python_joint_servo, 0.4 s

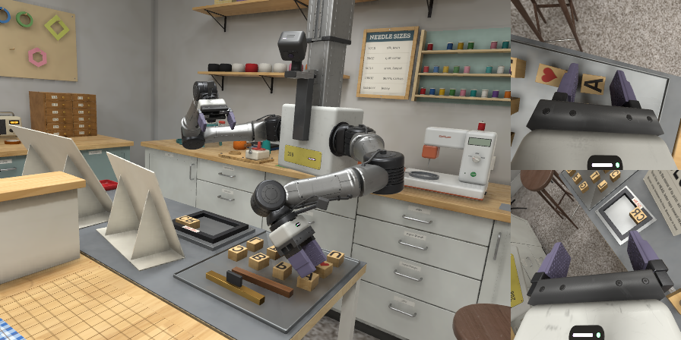R joints 77 32 -48 113 -83 76 2, 471 -36 307, 11 77 -63, 98 -20 -8, 94. L joints 83 50 -94 72 -125 110 129, 568 525 58, -24 66 -71, 94 35 0, 53. Torso joints 272. Base. Camera 1122 1004 409, -61 -77 -20, -79 61 6
right.servo_j([1.352, 0.564, -0.829, 1.967, -1.445, 1.328, 0.042])
right.gripper.move(0.094)
left.servo_j([1.456, 0.878, -1.640, 1.259, -2.176, 1.922, 2.253])
left.gripper.move(0.053)
torso.move(0.272)
base.move(0.000, 0.000, 0.000)

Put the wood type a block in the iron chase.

left.servo_j([1.430, 0.870, -1.643, 1.247, -2.184, 1.893, 2.260])
left.gripper.move(0.030)
